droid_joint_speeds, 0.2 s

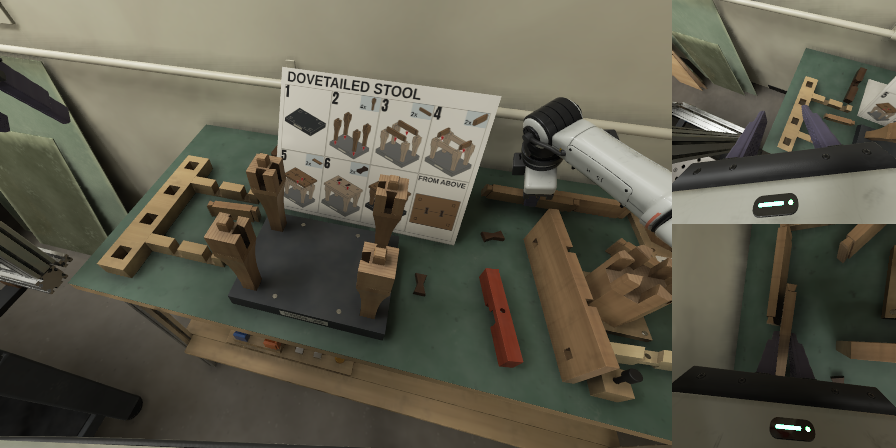R joints 61 35 -62 59 -143 82 128, 637 -425 46, 24 -40 -88, -92 21 -34, 17. L joints 138 78 -123 112 -103 77 50, 512 444 311, 55 17 -82, 30 -95 0, 66. Torso joints 371. Base. Head 2 52. Camera 145 2 553, 62 2 -79, 3 -100 0

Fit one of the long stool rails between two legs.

[0.11, 0.14, 0.05, 0.35, 0.07, 0.28, -0.01, 1.00, 0.00, 0.00, 0.00, 0.00, 0.00, 0.00, 0.00, 0.49, 0.000, 0.000, 0.000, 0.00, 0.00, 0.00]
